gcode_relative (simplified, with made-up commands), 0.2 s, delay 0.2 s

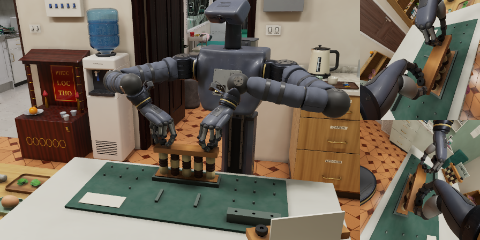R 532 -94 152, 0 0 -100, -2 100 0, 28, tips 14 25 124, 24 69 125, 6 68 125, -9 40 62, -22 39 56. L 499 70 152, 0 0 -100, -90 44 0, 29, tips 16 -25 124, 24 -68 125, 6 -69 125, -10 -40 64, -21 -39 58. Base. Camera 1492 432 630, -85 -40 -35, -43 90 -2

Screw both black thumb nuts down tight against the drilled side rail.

T1 G91 G1 X0.7 Y0.9 Z-0.4 A0.0 B-0.1 C-19.6 S18.3
T1 M100 (thumb) 1.3 4.0 -1.7
T1 M100 (index) 0.0 -1.6 -0.9
T1 M100 (middle) 0.0 -0.5 -1.0
T1 M100 (ring) -1.0 -0.1 -1.2
T1 M100 (little) -0.3 0.2 -1.5
T2 G91 G1 X-0.5 Y-0.5 Z-0.2 A0.0 B0.1 C-19.7 S19.3
T2 M100 (thumb) 0.1 -3.9 -0.7
T2 M100 (index) -1.0 -0.4 0.0
T2 M100 (middle) 0.0 0.6 0.0
T2 M100 (ring) 0.1 -1.0 -1.1
T2 M100 (little) -0.3 0.2 -1.2
